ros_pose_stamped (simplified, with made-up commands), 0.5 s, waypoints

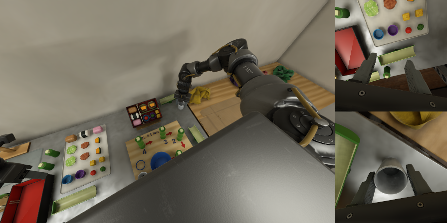R 528 -385 37, 0 0 -100, -79 -61 0, 56. L 381 359 255, 0 0 -100, -57 -82 0, 54. Base. Camera 113 -35 710, 50 -28 -82, -49 -87 0
right_pose: {position: {x: 0.5282, y: -0.3851, z: 0.0372}, orientation: {x: -0.897, y: 0.443, z: 0.001, w: 0.002}}
right_gripper: {position: 0.0560}
left_pose: {position: {x: 0.3806, y: 0.3594, z: 0.2553}, orientation: {x: 0.954, y: -0.300, z: 0.001, w: 0.000}}
left_gripper: {position: 0.0538}
base: {forward: 0.0000, left: 0.0000, turn_left: 0.000}

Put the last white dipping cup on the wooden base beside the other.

right_pose: {position: {x: 0.5282, y: -0.3851, z: 0.0572}, orientation: {x: -0.897, y: 0.443, z: -0.002, w: 0.002}}
right_gripper: {position: 0.0470}
left_pose: {position: {x: 0.3805, y: 0.3588, z: 0.2544}, orientation: {x: 0.954, y: -0.300, z: -0.001, w: 0.000}}
base: {forward: 0.0000, left: 0.0000, turn_left: 0.001}
